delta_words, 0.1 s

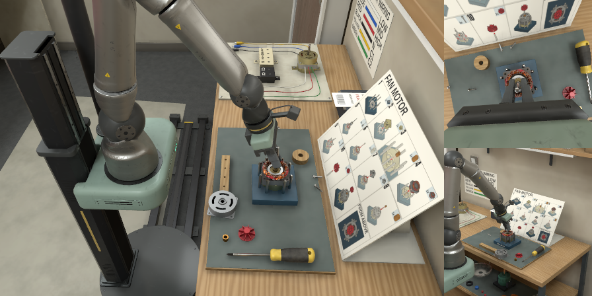R 130 685 662, 37 93 -7, -17 0 -98, 12. Base. Camera 802, -1 69 72, 100 2 0

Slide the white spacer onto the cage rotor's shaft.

R left 1 down 11 close 3 B500500500
